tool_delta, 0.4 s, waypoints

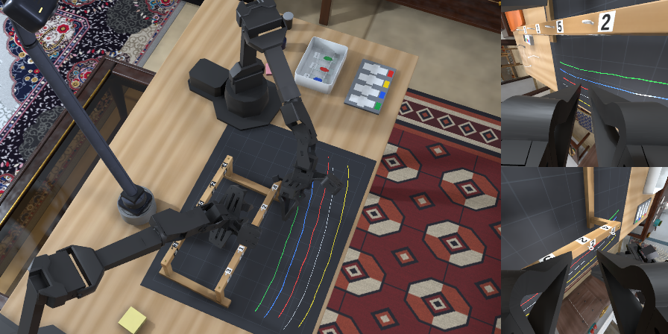R 0 1330 662, 54 72 43, 36 -66 66, 30. L 98 1352 664, -22 74 -63, 36 66 66, 9. Camera 1469, 0 86 51, 100 0 0

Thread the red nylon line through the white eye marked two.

R500501507500499500501 L505500502500500499500
